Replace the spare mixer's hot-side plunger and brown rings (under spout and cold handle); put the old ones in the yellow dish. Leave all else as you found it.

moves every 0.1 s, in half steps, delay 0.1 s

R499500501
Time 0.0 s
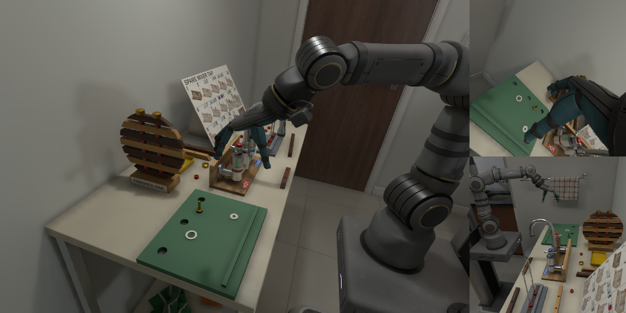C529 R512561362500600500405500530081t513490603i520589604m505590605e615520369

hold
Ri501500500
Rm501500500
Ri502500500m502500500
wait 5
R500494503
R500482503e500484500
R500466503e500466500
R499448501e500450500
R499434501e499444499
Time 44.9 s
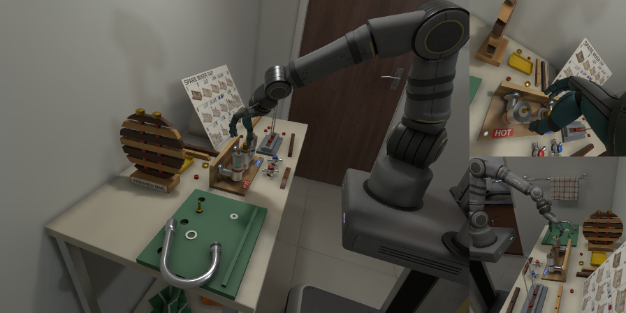C529 R514581429501600500443500582058t513504604i520574605m505575605e597500386

R497520492
hold
hold
hold
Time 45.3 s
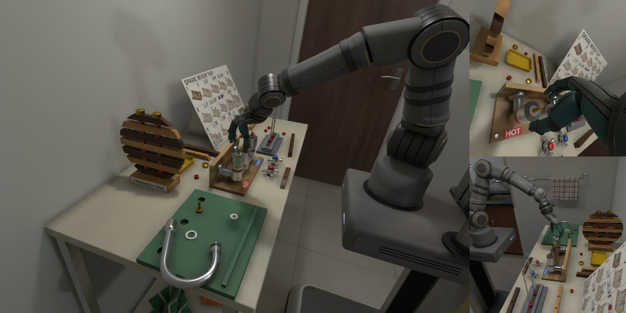C529 R513585426501600500451500587058t513504604i520574605m505575605e594503382

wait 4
R500500503
hold
hold
R500528503499502501500t500505500i500496500m500495500
R501554501t500508500i499495500m500497500
R501564501t500503500i500497500m500498500
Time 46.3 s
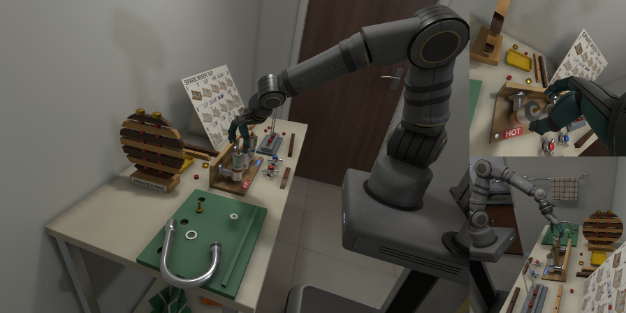C529 R513587426500600500451500587054t513506604i520572605m505573605e592504381

R500554500t500504500i500497500m500498500
R500532500t499500500i500499500
R500516503
hold
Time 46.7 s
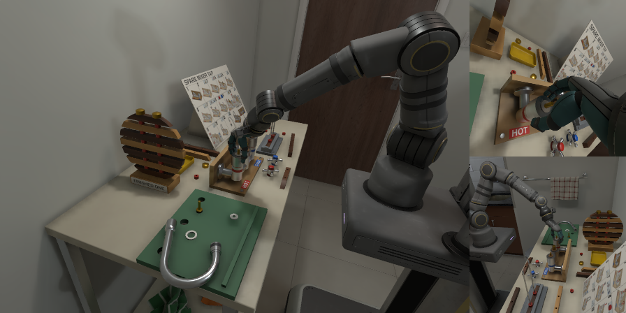C529 R513595426500600500451500587048t513510604i520569605m505570605e589506379

hold
R500500500
hold
Rt500505500i500495500m500495500
hold
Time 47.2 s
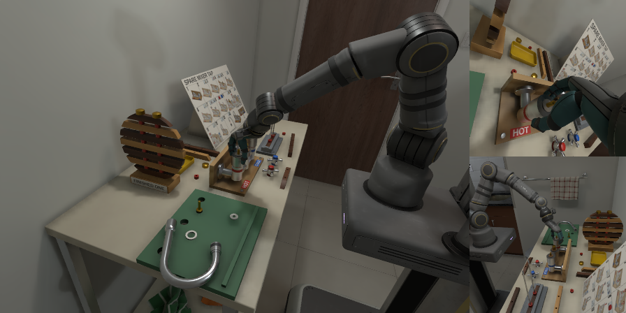C529 R513596426500600500451500587046t512510604i520568605m505569605e588506379

Ri500495500m500495500
Rt500504500i500495500m500495500
Rt500499500i500501500m500495500
Ri500501500m500495500
Rt501504500i500499500m500499500
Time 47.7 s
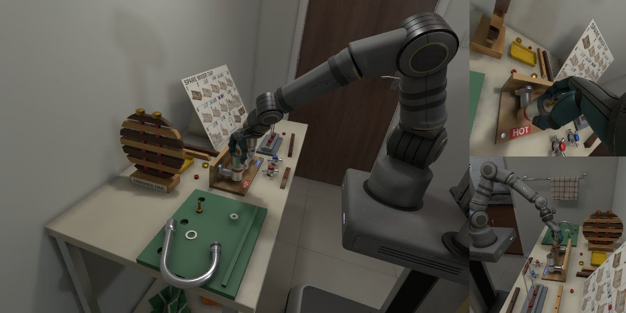C529 R513596426500600500451500587039t512512605i520564605m505563605e589506379

Rt501510499i500496500m500499499
Rt500508499
Rt500505499i500498500
R500488503t500505499i499497499m500497499
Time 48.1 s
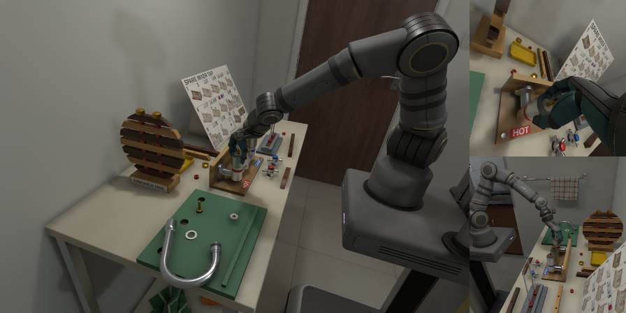C529 R513596426500600500451500587037t513514604i520564605m505564605e589506379

R500468503t500506499i499496499
R500442503t500507499
R500420503t500508499i500495499m500496499
R507404501500506500500i500495500
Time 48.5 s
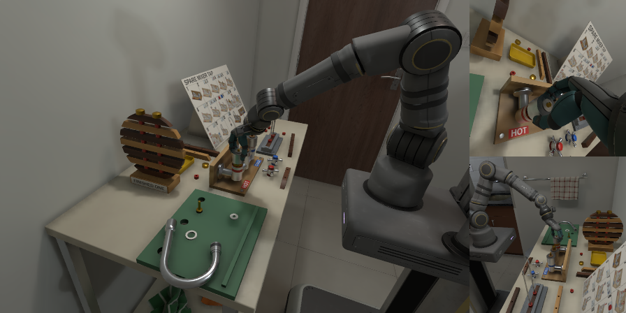C529 R513592426500600500451500587037t512514604i520564605m505563605e591505380

R518398498500514500500
R542418493500532500500t501509499
R567456489500554500500t501510499m500495499
R583504487501574499500t501511499i499494499
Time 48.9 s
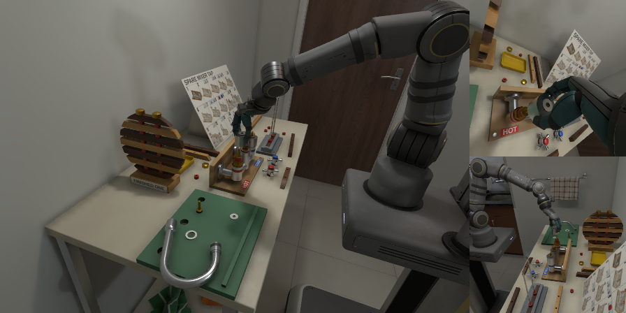C529 R515576426500600499457500591037t512514604i520563605m506563605e599500384

R584546485501586499500
R574580487501574499500
R560610490501548499500
R545628492
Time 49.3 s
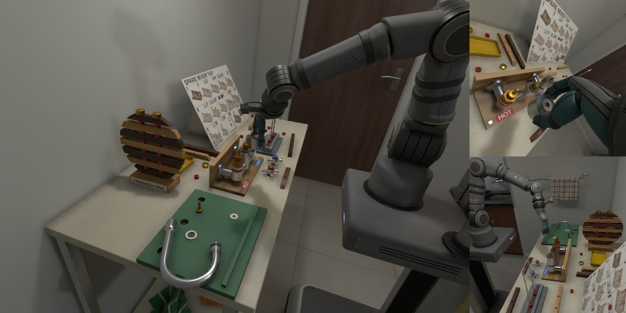C529 R529583423499600500502500600036t512514605i520563605m506563605e599502379

R532640497
R520636499
R513622501
R507592501
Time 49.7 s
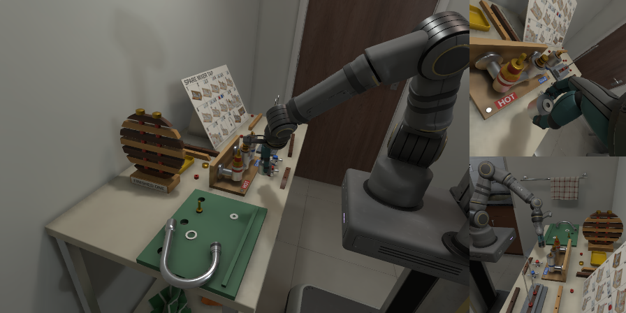C529 R534602422500600500508500600036t512514605i520563605m506563605e592507372

R504554501
R501522501499502501500
hold
hold
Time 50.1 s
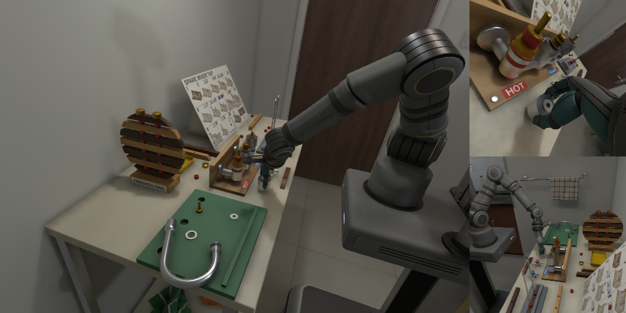C529 R535614422500600500508500600036t512514605i520563605m506563605e585513368

hold
hold
R500504503
R500510503
R500514503
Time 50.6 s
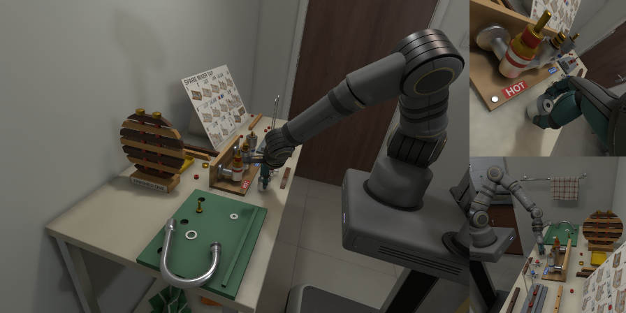C529 R535614422500600500509500600036t512514605i520563605m506563605e585513368

R499512501
R499508501
hold
hold
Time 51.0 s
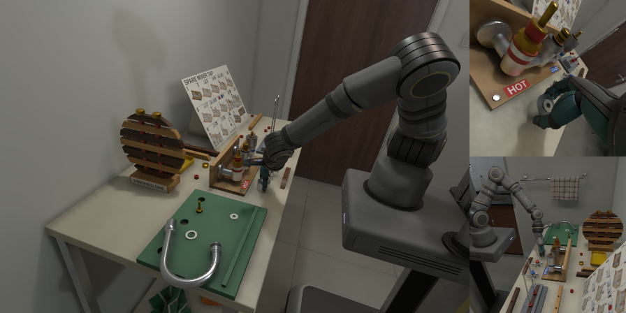C529 R535616422500600500509500600036t512514605i520563605m506563605e584514368

hold
Rt501506500i500497500m500498500
Rt500499500i500499500m500499500
Ri500501500m500501500
Rt500498500i500502500m500502500
Rt500498500i500503500m500503500
Rt500498500i500503500m500503500
Rt500497500i500504500m500503500
Rt500498500
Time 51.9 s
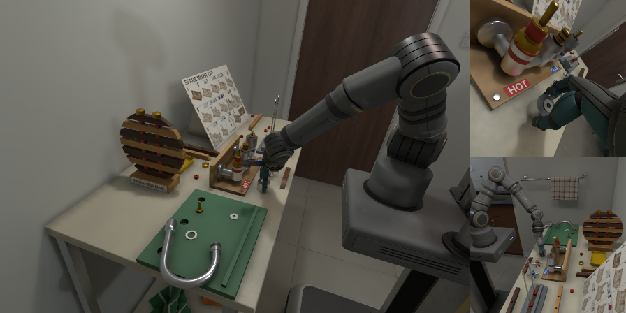C529 R535616422500600500509500600043t512511605i520566606m506566605e584514368

Ri500501500
Rt501500500
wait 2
R501482501
R501450501
R497414503
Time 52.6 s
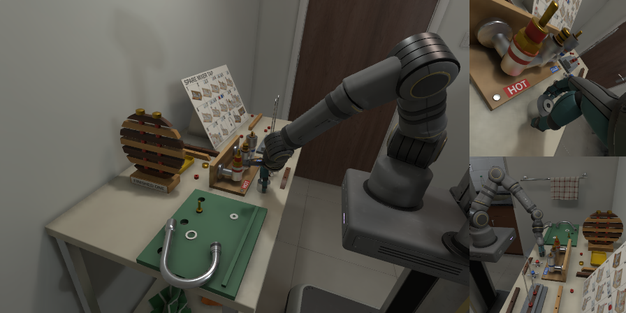C529 R535615422500600500509500600046t513510605i520569606m506568605e586513368

R490388505
R475380507500504500500
R455380510500514500500
R428396516501524499500
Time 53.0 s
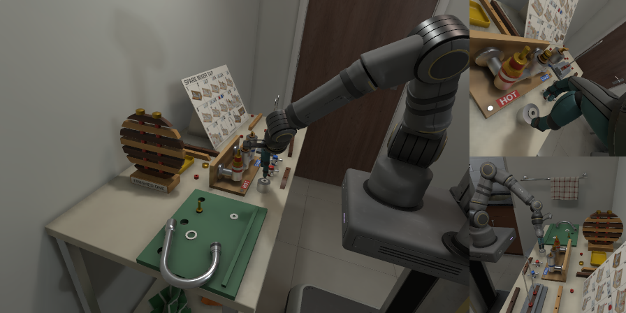C529 R533600422499600500509500600046t513510605i520568606m506568605e593506373

R402420521500534497500
R399456521500536497500
R413494518499530499500
R442516512
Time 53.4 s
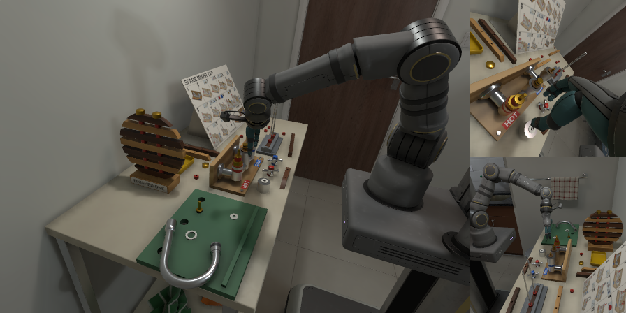C529 R520585425500600500525500597046t513510605i520568606m506568605e585510374

R471520508499510501500
hold
R497506503
hold
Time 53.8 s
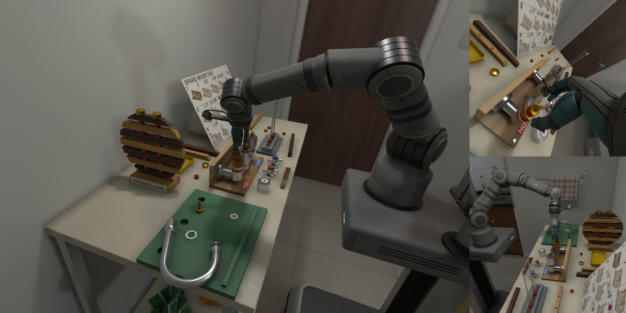C529 R513588426500600500534500594046t513510605i520568606m506568605e576517375

hold
hold
R500528500500498500500t500503500i500497500m500497500
R500552500500496500500t500505500i500495500m500496500
R500564500
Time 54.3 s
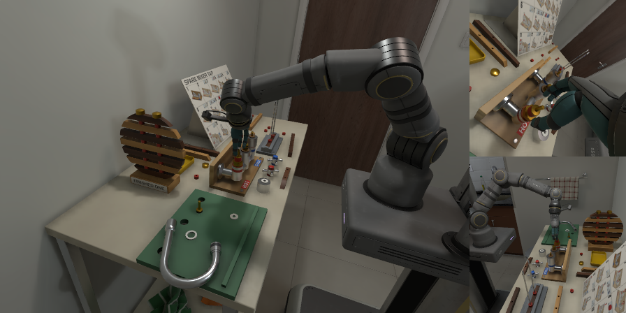C529 R513590426500600500533500594044t513511605i520567606m506567605e576518374

R501554501t500507499m500497499
R501534501t500501500m500499500
R501516501t500501500
Rt500499500
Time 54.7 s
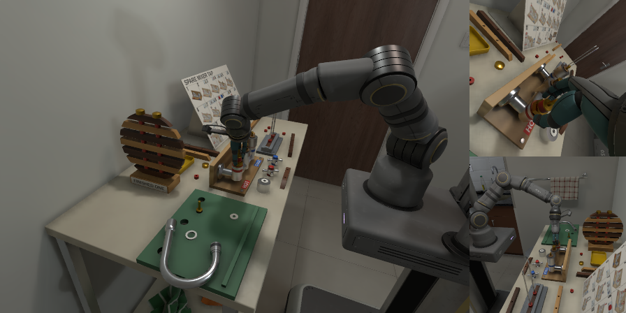C529 R513598426500600500532500595035t513516604i520564606m506563605e574520374

hold
hold
Rt500505500i500494500m500495500
hold
Ri500494500m500495500
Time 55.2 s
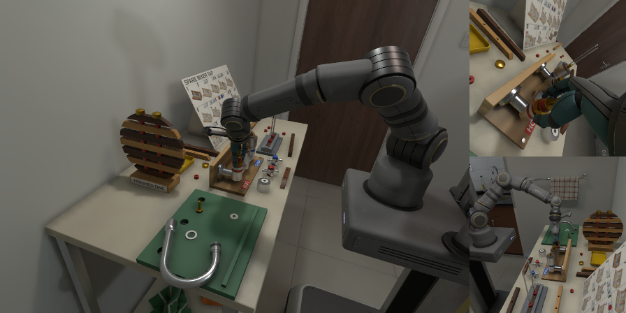C529 R513599426500600500532500595031t513517604i520561606m506561605e574521374

Rt500504500i500498500m500495500
Rt500504500m500497500
Rt500508498i499493498m500496498
Rt501518495i498488497m499492497
Rt502526490i498485495m499488494
R500498500500478500500
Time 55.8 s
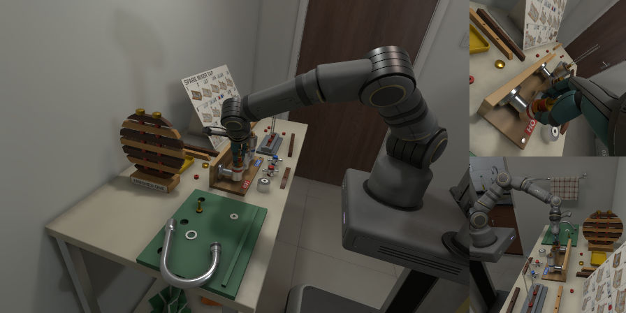C529 R513599426500600500532500595024t513522604i520558605m505558605e574521374

R499498501500438500500i498484495m499487495
R500498503500400500500
R500498500500376500500
R500498500500368500500
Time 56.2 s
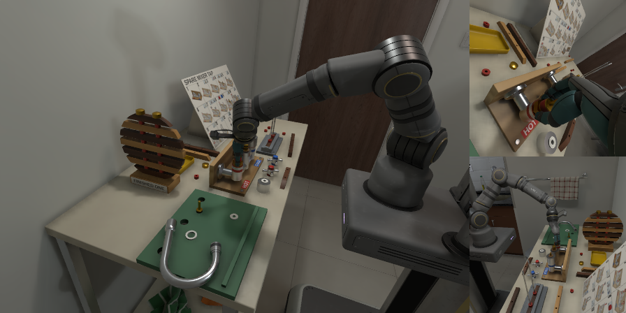C529 R513599426500600500497500600023t513521604i520557605m504557605e578516374

R501500499499366499500
R501500499497378500500
R501500499499400501500
R501500499499422501500
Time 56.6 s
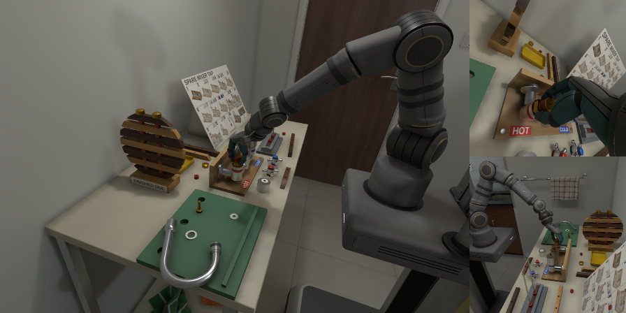C529 R513599426501600499427501569023t513522604i520557605m504557605e590503387

R501500499500436500500
R501500499500442500500e522488577
R501500499500444500500
R501500499500446500500
